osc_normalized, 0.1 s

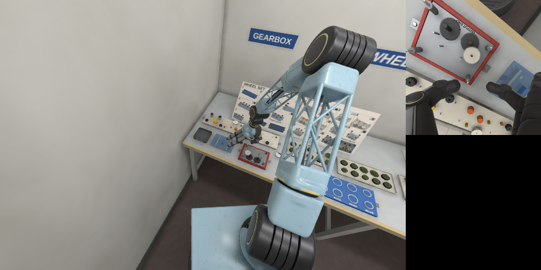R 642 -128 51, -1 4 -100, -1 100 4, 52, tips 0 -39 162, 30 125 157, 0 37 164, -30 123 159. Base. Camera 16 200 930, 63 -3 -78, -5 -100 0

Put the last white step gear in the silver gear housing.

[0.052, 0.008, 0.001, -0.004, 0.001, -0.226, 0.31, 0.000, 0.000, 0.000, 0.000, 0.000, 0.000, 0.000, 0.000, 0.000, 0.000, 0.000, 0.000, 0.000, 0.000, 0.000]
